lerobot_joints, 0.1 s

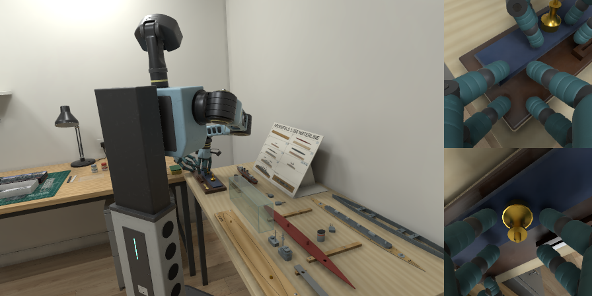R joints 67 -5 -94 62 75 -73 -126, 441 110 43, -3 12 -99, -97 -25 0, 35, tips 19 -25 131, 19 26 131, -19 26 131, -19 -25 131. L joints 14 42 -24 80 102 -69 2, 471 201 46, 13 -81 -57, -99 -15 0, 13, tips 19 15 131, 19 -15 131, -19 -15 131, -19 15 131. Torso joints 731. Base. Camera -670 -658 537, 83 48 -27, 49 -87 -6
{"right_j1.pos": 67.5, "right_j2.pos": -5.0, "right_j3.pos": -93.8, "right_j4.pos": 61.9, "right_j5.pos": 74.9, "right_j6.pos": -72.6, "right_j7.pos": -125.9, "right_grip.pos": 31, "right_thumb_x.pos": 18.9, "right_thumb_y.pos": -25.1, "right_thumb_z.pos": 131.1, "right_index_x.pos": 18.6, "right_index_y.pos": 25.8, "right_index_z.pos": 131.3, "right_middle_x.pos": -18.6, "right_middle_y.pos": 25.5, "right_middle_z.pos": 131.0, "right_ring_x.pos": -18.6, "right_ring_y.pos": -25.3, "right_ring_z.pos": 131.2, "left_j1.pos": 14.5, "left_j2.pos": 42.4, "left_j3.pos": -24.2, "left_j4.pos": 79.5, "left_j5.pos": 101.7, "left_j6.pos": -68.9, "left_j7.pos": 2.4, "left_grip.pos": 12, "left_thumb_x.pos": 18.6, "left_thumb_y.pos": 14.7, "left_thumb_z.pos": 131.3, "left_index_x.pos": 18.6, "left_index_y.pos": -14.9, "left_index_z.pos": 131.1, "left_middle_x.pos": -18.6, "left_middle_y.pos": -14.5, "left_middle_z.pos": 131.4, "left_ring_x.pos": -18.6, "left_ring_y.pos": 15.4, "left_ring_z.pos": 131.1, "t1.pos": 730.8, "forward.pos": 0.0, "left.pos": 0.0, "turn_left.pos": 0.0}

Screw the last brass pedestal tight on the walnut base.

{"right_j1.pos": 67.8, "right_j2.pos": -6.3, "right_j3.pos": -94.3, "right_j4.pos": 59.3, "right_j5.pos": 78.2, "right_j6.pos": -75.0, "right_j7.pos": -158.0, "right_grip.pos": 31, "right_thumb_x.pos": 18.9, "right_thumb_y.pos": -25.1, "right_thumb_z.pos": 131.1, "right_index_x.pos": 18.6, "right_index_y.pos": 26.1, "right_index_z.pos": 131.3, "right_middle_x.pos": -18.6, "right_middle_y.pos": 24.8, "right_middle_z.pos": 131.2, "right_ring_x.pos": -18.6, "right_ring_y.pos": -25.1, "right_ring_z.pos": 131.2, "left_j1.pos": 14.6, "left_j2.pos": 42.2, "left_j3.pos": -24.4, "left_j4.pos": 78.9, "left_j5.pos": 101.5, "left_j6.pos": -69.0, "left_j7.pos": 2.1, "left_grip.pos": 12, "left_thumb_x.pos": 18.6, "left_thumb_y.pos": 14.7, "left_thumb_z.pos": 131.7, "left_index_x.pos": 18.6, "left_index_y.pos": -14.6, "left_index_z.pos": 131.3, "left_middle_x.pos": -18.6, "left_middle_y.pos": -15.2, "left_middle_z.pos": 131.9, "left_ring_x.pos": -18.6, "left_ring_y.pos": 16.0, "left_ring_z.pos": 131.4, "t1.pos": 730.4, "forward.pos": 0.0, "left.pos": 0.0, "turn_left.pos": 0.0}
